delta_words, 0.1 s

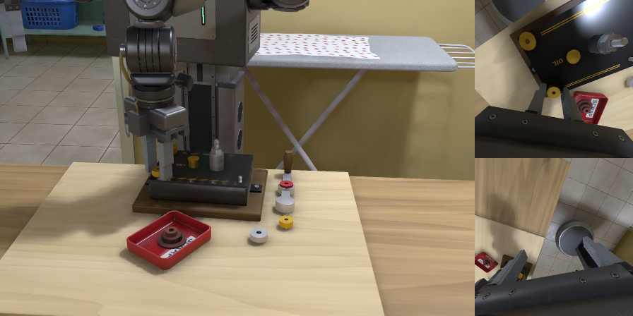R -417 253 1001, 0 100 -1, -48 1 87, 110. L -132 430 815, -1 100 0, 72 1 -70, 30. Base. Camera 1390, 0 45 89, 100 -1 0

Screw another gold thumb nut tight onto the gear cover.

R right 0 L right 0 ccw 28 B500500500
